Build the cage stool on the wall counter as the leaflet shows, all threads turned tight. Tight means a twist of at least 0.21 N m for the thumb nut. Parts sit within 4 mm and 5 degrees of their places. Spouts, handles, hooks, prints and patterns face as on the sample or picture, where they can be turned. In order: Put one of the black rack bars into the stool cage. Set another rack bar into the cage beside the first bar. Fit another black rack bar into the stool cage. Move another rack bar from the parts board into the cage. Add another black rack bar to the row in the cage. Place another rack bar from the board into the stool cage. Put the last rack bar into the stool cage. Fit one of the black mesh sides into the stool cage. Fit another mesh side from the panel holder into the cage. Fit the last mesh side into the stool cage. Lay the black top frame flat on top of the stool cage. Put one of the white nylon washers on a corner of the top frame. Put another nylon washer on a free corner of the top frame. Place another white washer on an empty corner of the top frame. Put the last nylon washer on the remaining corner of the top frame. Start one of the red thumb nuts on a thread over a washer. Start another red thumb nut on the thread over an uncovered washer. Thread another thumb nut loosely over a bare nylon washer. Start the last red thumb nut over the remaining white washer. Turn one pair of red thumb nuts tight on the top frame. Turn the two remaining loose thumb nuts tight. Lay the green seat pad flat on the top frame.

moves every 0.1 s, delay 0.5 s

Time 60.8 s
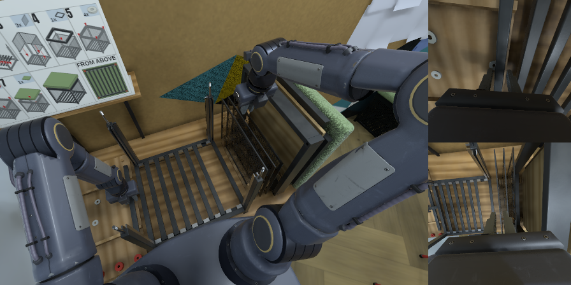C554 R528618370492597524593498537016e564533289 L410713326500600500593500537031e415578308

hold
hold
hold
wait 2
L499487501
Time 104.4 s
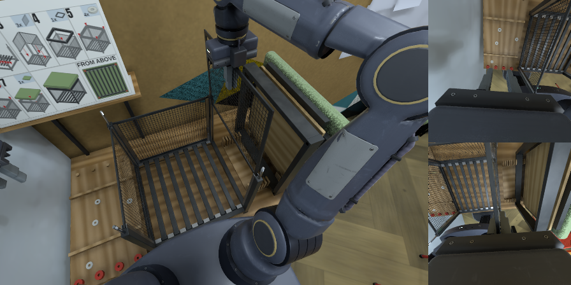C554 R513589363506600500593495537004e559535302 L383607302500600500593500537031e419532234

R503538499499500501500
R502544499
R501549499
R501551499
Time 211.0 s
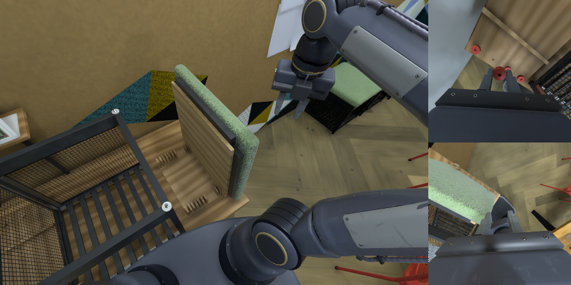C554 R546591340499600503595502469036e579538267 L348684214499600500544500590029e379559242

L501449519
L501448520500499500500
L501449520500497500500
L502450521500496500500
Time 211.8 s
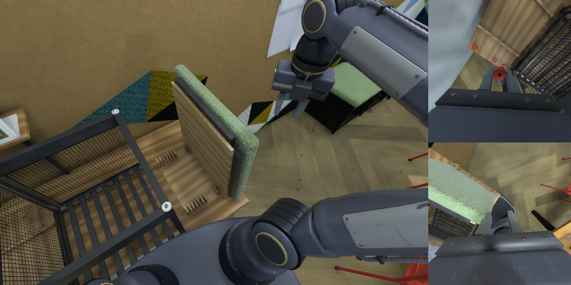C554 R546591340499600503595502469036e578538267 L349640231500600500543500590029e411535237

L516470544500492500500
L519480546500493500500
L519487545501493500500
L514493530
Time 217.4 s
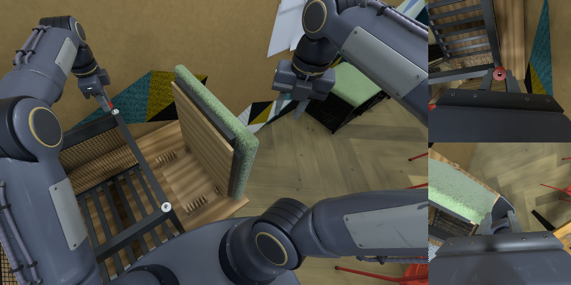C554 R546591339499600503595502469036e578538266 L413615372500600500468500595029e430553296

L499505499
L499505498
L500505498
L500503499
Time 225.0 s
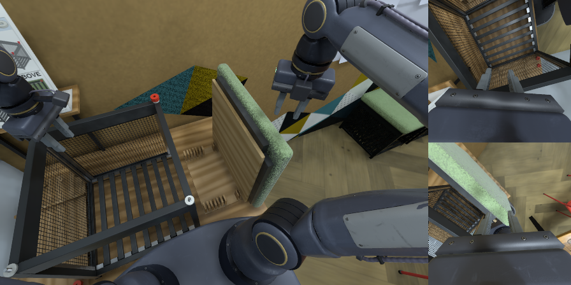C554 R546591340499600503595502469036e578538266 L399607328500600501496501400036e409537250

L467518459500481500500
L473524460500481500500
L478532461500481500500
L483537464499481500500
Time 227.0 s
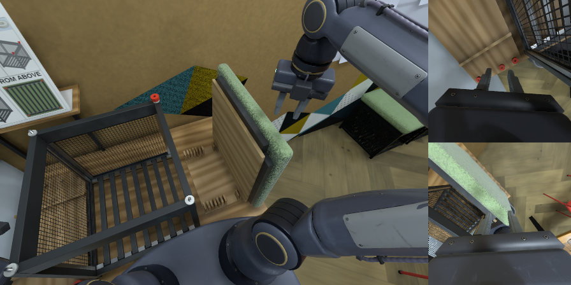C554 R546591340499600503595502469036e578538267 L362674260500600501598500480036e393545244

L500526492500493501500
L501521494500495501500
L500512497
hold
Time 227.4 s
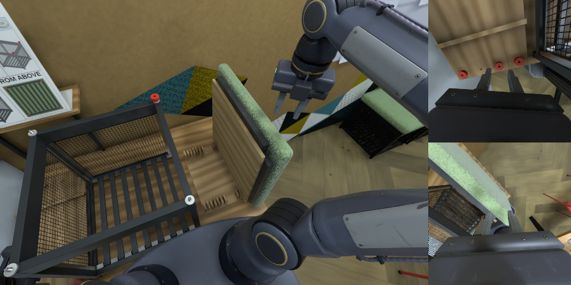C554 R546591340499600503595502469036e579538267 L362695249500600500600500508036e379560245

L501499500500500500500
hold
hold
hold
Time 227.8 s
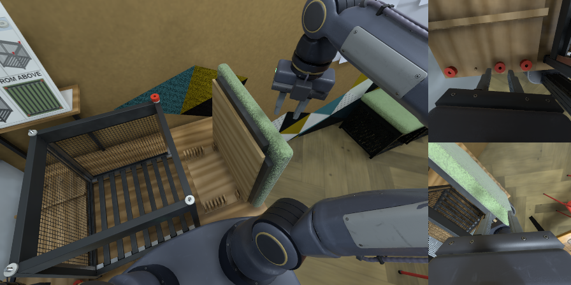C554 R546591340499600503595502469036e579538267 L362707245500600500598500520036e371571243

L501499500
L501499501
hold
hold
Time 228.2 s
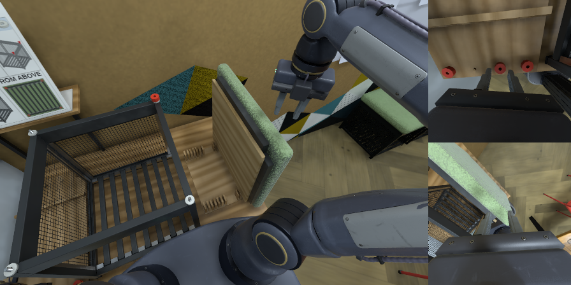C554 R546591340499600503595502469036e579538267 L362708245500600500598500520036e371572243

hold
L501508499
L502516498
L502519499
L501515500
L501509500
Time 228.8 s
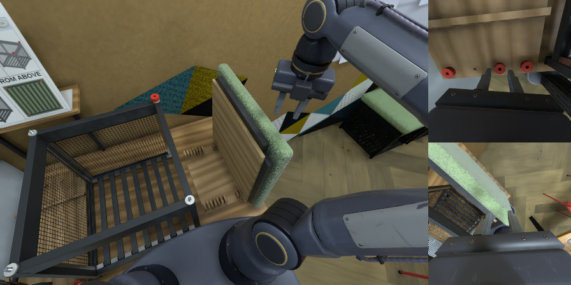C554 R546591340499600503595502469036e579538267 L362708245500600500598500520036e371572244

hold
hold
hold
L500499499500500500487
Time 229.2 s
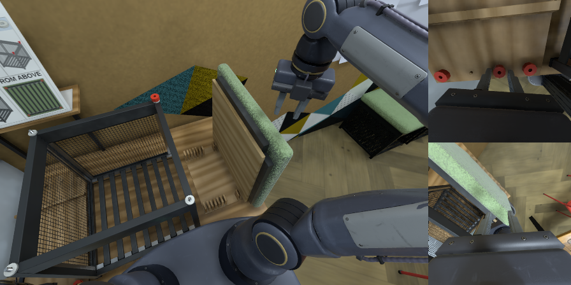C554 R546591340499600503595502469036e579538267 L362715245500600500598500520036e368577244

hold
hold
L501500500
hold
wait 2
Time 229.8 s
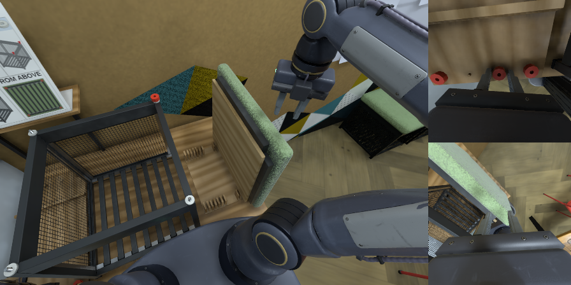C554 R546591340499600503595502469036e579538267 L362716245500600500598500520036e367579244

hold
L501488500500499500500
L501476500500498500500
L501462501500493500500
L502453501500488500500
L504448502500485500500
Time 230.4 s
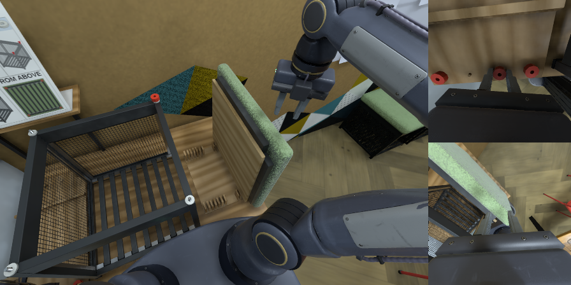C554 R546591340499600503595502469036e579538267 L362716245500600500598500520029e367579244

L506448503500483500500
L507447504500482500500
L507447504500482499500
L507449503500483499500
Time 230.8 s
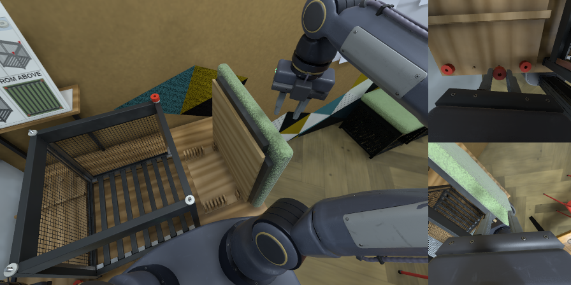C554 R546591340499600503595502469036e579538267 L363704245500600500596500527029e372571244

L507447503500483500500
L507447503500483500500
L506447503500482499500
L506447503499482499500
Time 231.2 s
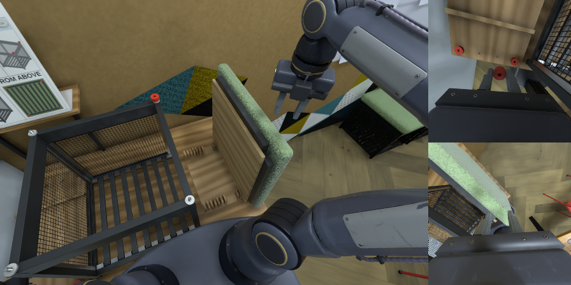C554 R546591340499600503595502469036e578538267 L365682247499600500586500550029e387551244

L506448503499483500500
L506447503499482500500
L506448503500482500500
L507447504500483500500
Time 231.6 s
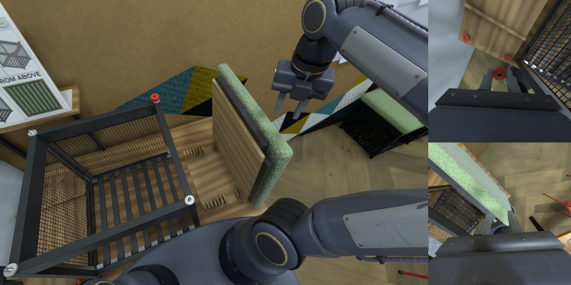C554 R546591340499600503595502469036e578538267 L368659249500600501571500571029e407537238

L510448506500483500500
L514450508499482500500
L519455510499482500500
L526471514500484500500
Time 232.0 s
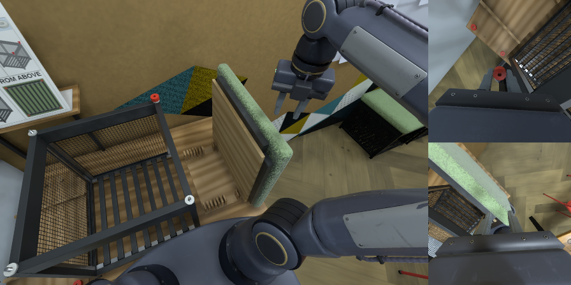C554 R546591340499600503595502469036e578538267 L371637250500600500549500587029e423533219

L532487517500485500500
L527503514500490499500
L518510509500495499500
L509510505
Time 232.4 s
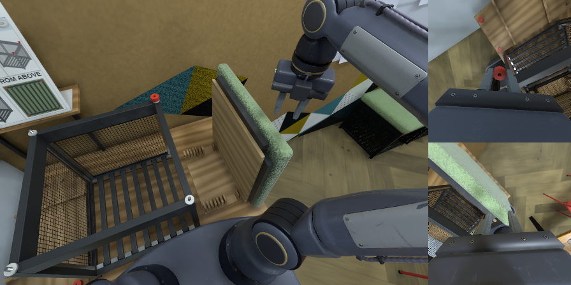C554 R546591340499600503595502469036e578538267 L376615253500600500525500597029e433535206

L503507502
L500504500
L500502499
hold
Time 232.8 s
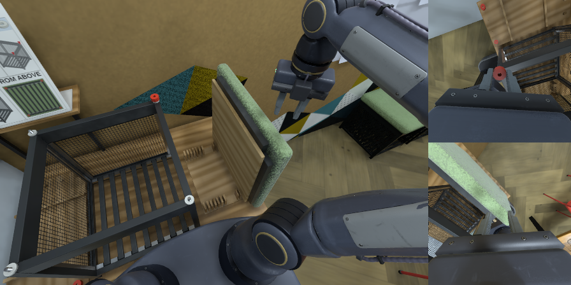C554 R546591340499600503595502469036e578538267 L387612259500600500507500600029e437536201

L500500500
L500500500
hold
hold
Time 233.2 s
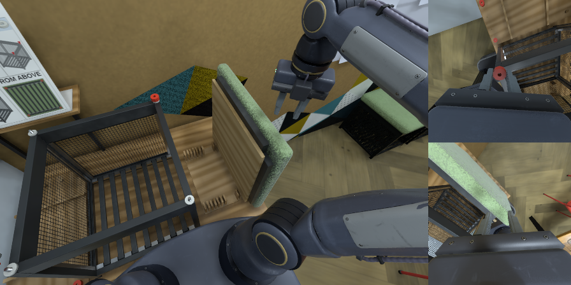C554 R546591340499600503595502469036e578538267 L389614259500600500506500600029e437536201

L502501500
L505501499
L506502499
L506502499
L505502500e500503495
L504503500e499502495
L504503499
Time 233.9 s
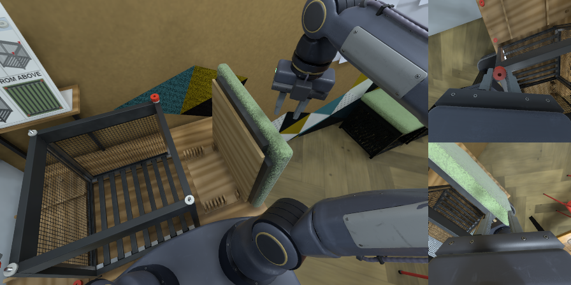C554 R546591340499600503595502469036e578538267 L389615259500600500506500600029e437536201

L502504500
L501505500
L500506500
L500505499
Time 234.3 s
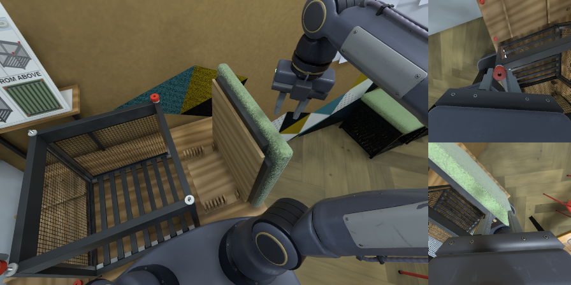C554 R546591340499600503595502469036e578538267 L392616259500600500506500600029e438537200

L500505499
L500503500
hold
L500500500
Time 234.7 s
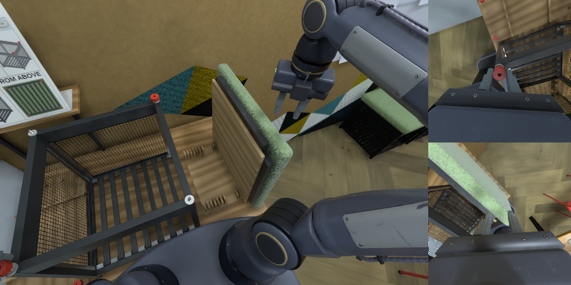C554 R546591340499600503595502469036e578538267 L393618259500600500506500600029e437537199

hold
hold
L500500500500523500500
L500500500500546500500
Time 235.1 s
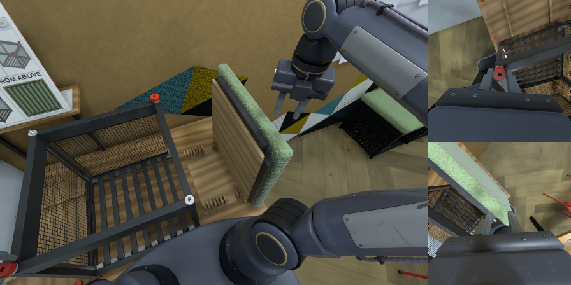C554 R546591340499600503595502469036e578538267 L393620259500600500506500600029e437537200

L500500500500556500500
L500500500500556500500
L500500500500557500500
L500500500500556500500
L500500500500556500500e486510488
L500500500500557500500
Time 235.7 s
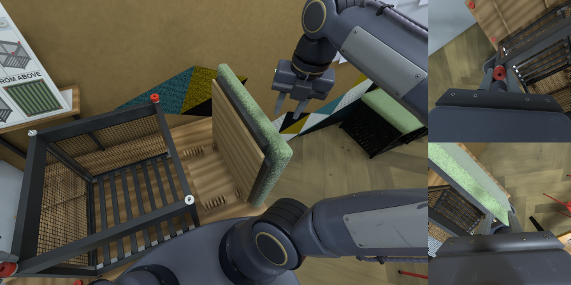C554 R546591340499600503595502469036e578538267 L393620259500600500538500593029e435538198

L500500500500556500500
L500500500500557500500
L500500500500556500500
L500500500500557500500e481514489
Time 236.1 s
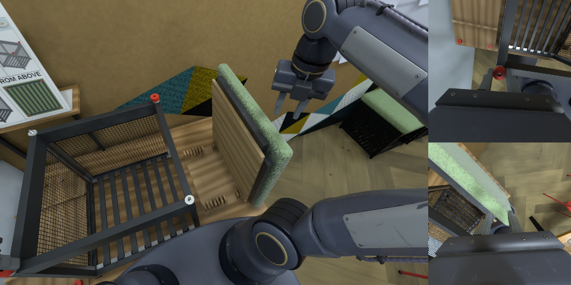C554 R546591340499600503595502469036e578538267 L393620259500600500594500535029e431541195

L500500500500556500500
L500500500500556500500
L500500500500556500500
L500500500500556500500e477521491
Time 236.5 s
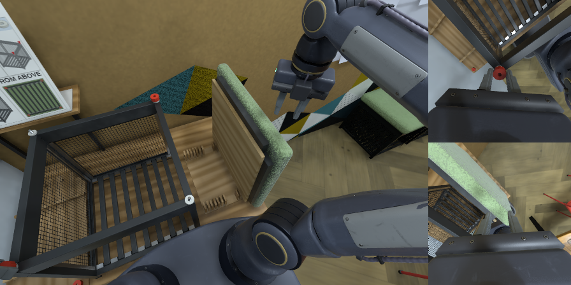C554 R546591340499600503595502469036e578538267 L393620259500600500589500454029e425545190

L500499500500556500500
L500499500500555500500
L500499500500557500500
L500499500500553500500e473526497
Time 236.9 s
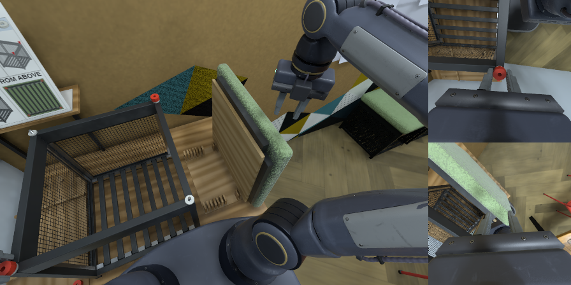C554 R546591340499600503595502469036e578538267 L393620259500600500524500403029e417551186

L500499500500533500500
hold
L500499500500502500500
hold
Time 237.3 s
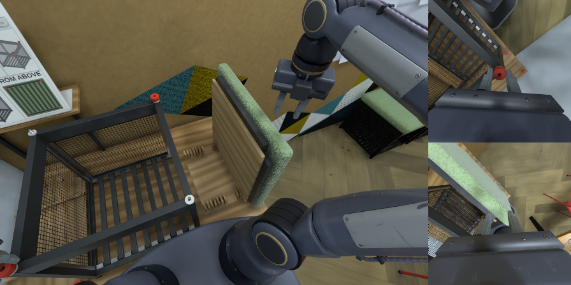C554 R546590340499600503595502469036e578538267 L393620259500600500445500416029e407560182

hold
L500499500500500500510
L500498500500500500507
hold
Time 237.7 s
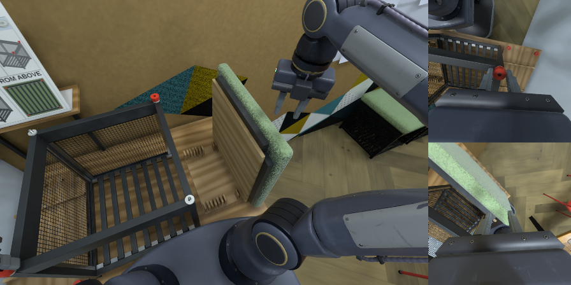C554 R546590340499600503595502469036e578538267 L393620259500600500411500454029e399567182

L500497500500496500500
L501498500500477500500
L501499499500457500500
L501500499500446500500
L501500500500446500500e524477505
L500500500500446500500
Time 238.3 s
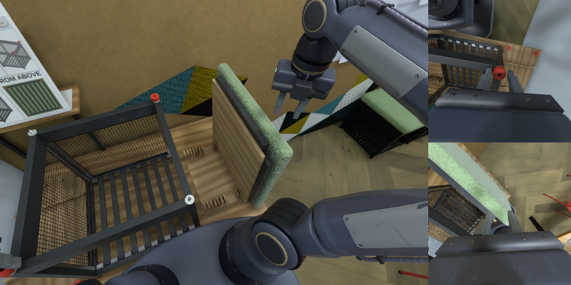C554 R546590340499600503595502469036e578538267 L393619259500600500411500454036e399567182

L500500500500444500500
L500500500500444500500
L501499500500446500500
L501499500500445500500e517487508
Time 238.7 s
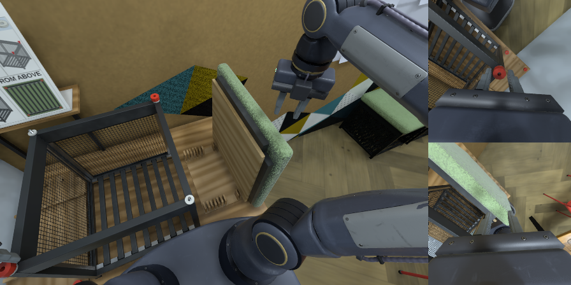C554 R546590340499600503595502469036e578538267 L393619259500600500455500411036e408560182

L500500500500446500500
L500500499500444500500
L500500500500445500500
L500500500500445500500
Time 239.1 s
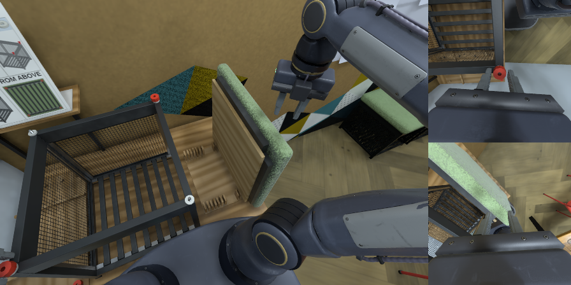C554 R546591340499600503595502469036e578538267 L393619259500600500535500406036e417551186

L499498500500448500500
L496488500500467500500
L490479502501485500500
L478476503501490500500
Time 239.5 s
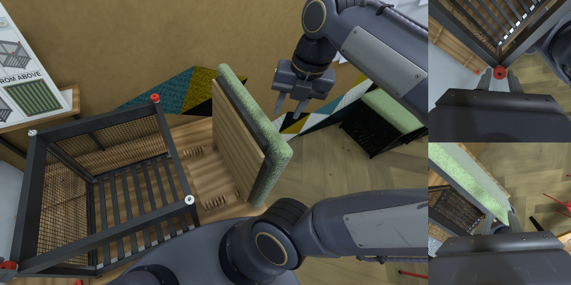C554 R546591340499600503595502469036e578538267 L393619259500600500592500460036e425545190

L466478505500487500500
L457486506499484500500
L453496506500482500500
L451505503500481500500
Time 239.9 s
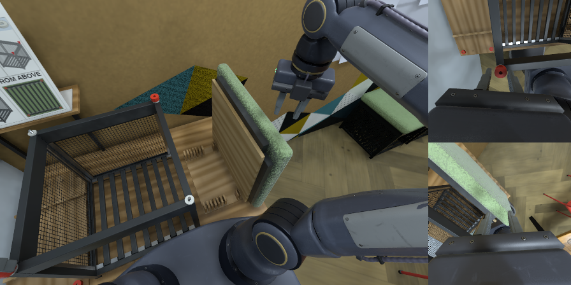C554 R546591340499600503595502469036e578538267 L391616259500600500598500520036e430541194

L453512500500482500500
L457521496500482501500
L462528493500482501500
L469534490500482501500
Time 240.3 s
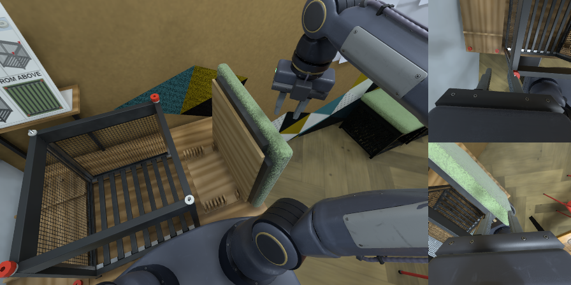C554 R546591340499600503595502469036e578538267 L376608262500600500592500540036e428537202

L474540487500482501500
L480543485501481501500
L486544484501482500500
L489545483500482500500
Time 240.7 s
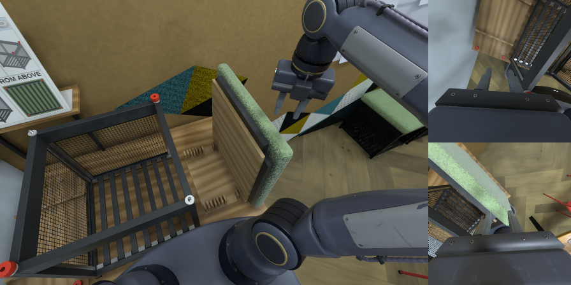C554 R546591340499600503595502469036e578538267 L357615262500600500578500563036e421533220

L489546483500482501500
L490545484500482501500
L490544484500482500500
L490546483500481500500e469525521
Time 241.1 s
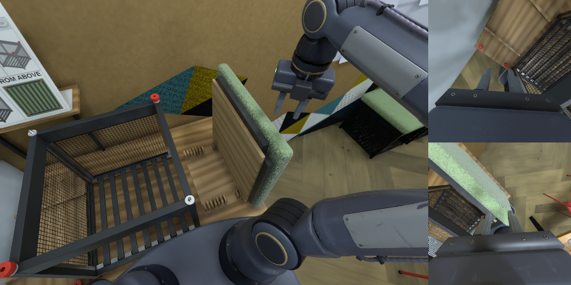C554 R546591340499600503595502469036e579538267 L347632256500600500558500582036e413534236

L489545484500482501500e469527517
L490545484500482501500
L490544483500482501500
L490545482500481500500
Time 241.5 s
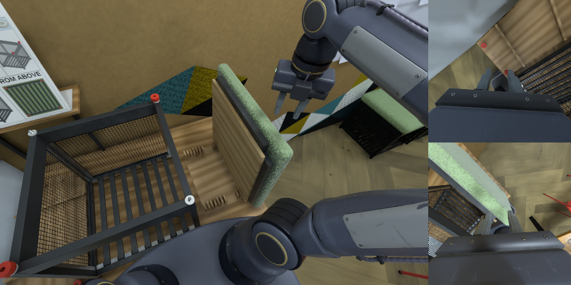C554 R546591340499600503595502469036e578538267 L342652249500600500534500594036e402540247

L489545483500481500500
L490545484500482501500
L491544485500483501500
L492539487501485501500
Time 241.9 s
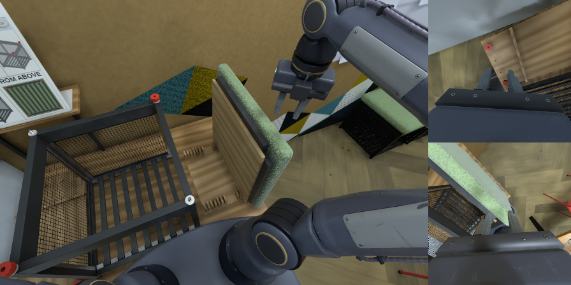C554 R546591340499600503595502469036e579538267 L337672243500600500507500600036e388552254

L494535490501488500500
L496528493500492500500
L499522497500495500500
L500511499
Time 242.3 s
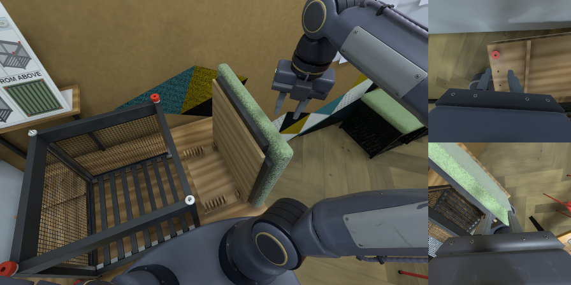C554 R546591340499600503595502469036e579538267 L332692236500600500479500598036e375568255

L501502499500499501500
hold
L501499500
L500501500
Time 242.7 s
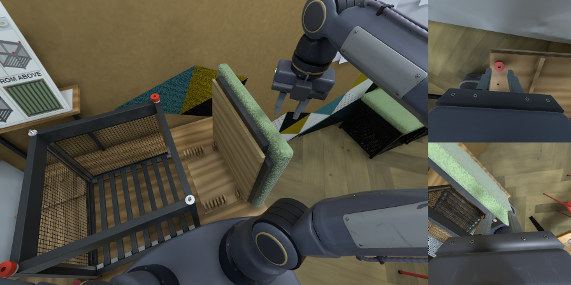C554 R546591340499600503595502469036e579538267 L330706232500600500464500593036e368581253

L500507500
L501514500
L502518500
L501516499
